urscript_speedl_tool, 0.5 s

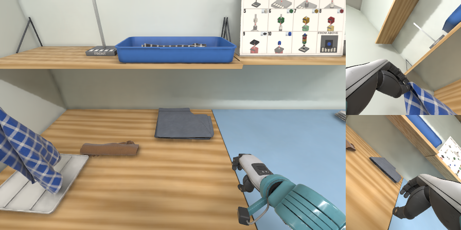R 200 418 282, 0 94 35, 0 -35 94, 40, tips 15 20 125, 21 74 125, 4 74 125. L -439 188 308, -28 69 66, 27 72 -64, 0, tips 16 -41 123, 21 -55 125, 4 -56 124. Base. Head 0 34. Camera 1321, 0 56 83, 100 0 0

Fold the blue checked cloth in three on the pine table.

speedl(in_tool([0.000, 0.000, 0.000, 0.00, 0.00, 0.00]), a=5) # right
rq_move(150) # right
set_thumb([0.000, 0.000, 0.000]) # right
set_index([0.000, 0.000, 0.000]) # right
set_middle([0.000, 0.000, 0.000]) # right
speedl(in_tool([0.000, 0.000, 0.000, 0.00, 0.00, 0.00]), a=5) # left
rq_move(255) # left
set_thumb([0.000, 0.000, 0.000]) # left
set_index([0.000, 0.000, 0.000]) # left
set_middle([0.000, 0.000, 0.000]) # left
set_base([-0.213, 0.002, -0.002])
set_head([0.00, 0.00])
